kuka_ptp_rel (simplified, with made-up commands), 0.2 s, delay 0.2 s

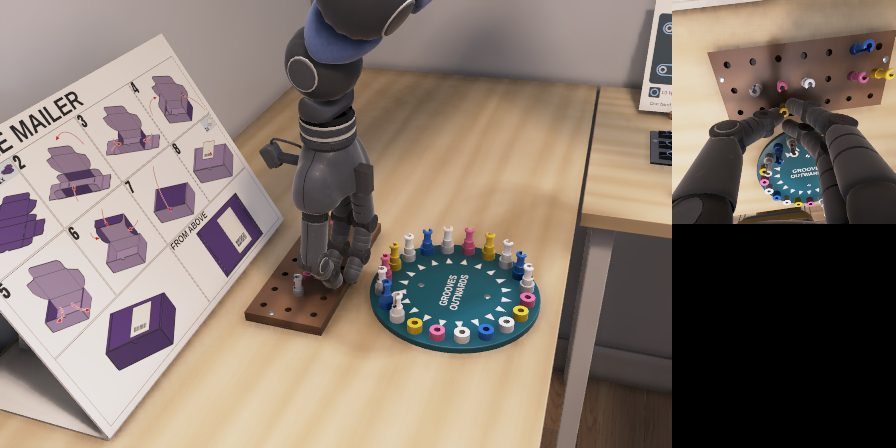R joints 134 21 -127 104 -66 33 -95, 749 -103 39, 2 -6 -100, -16 -99 6, 0, tips 0 -11 177, 15 11 180, -15 8 179. Torso joints 312. Base. Camera 477 541 538, 33 -78 -53, -93 -36 -5

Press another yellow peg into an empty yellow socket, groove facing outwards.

PTP_REL {A1 0.82, A2 -0.08, A3 0.23, A4 -0.51, A5 -0.70, A6 1.06, A7 -0.63}
SET_thumb({thumb_x 0.0, thumb_y 1.5, thumb_z -0.4})
SET_middle({middle_x 0.0, middle_y -0.9, middle_z -0.6})
